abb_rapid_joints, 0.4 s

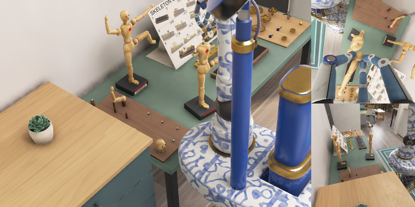R joints 40 7 -12 93 15 84 -40, 370 -259 1137, 13 19 -97, 97 -24 8, 11, tips 0 -28 146, 6 4 145, -5 3 145. Torso joints 510. Base. Camera -543 1024 2121, 52 -55 -65, -77 -63 -8
MoveAbsJ [39.7,6.6,-11.6,92.7,15.1,84.5,-40.2], vmax, fine, tool0;
g_MoveTo 10.6;
Set_thumb [0.0,-27.6,145.9];
Set_index [5.9,3.5,145.3];
Set_middle [-4.6,2.8,145.4];
Set_torso [510.2];
Set_base [0.0,0.0,0.0];

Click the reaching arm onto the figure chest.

MoveAbsJ [41.7,8.6,-12.9,95.7,15.1,80.6,-44.2], vmax, fine, tool0;
g_MoveTo 16.7;
Set_thumb [0.0,-7.1,137.0];
Set_index [-17.2,-10.1,126.4];
Set_middle [19.1,-11.5,125.5];
Set_base [-0.1,0.0,0.0];
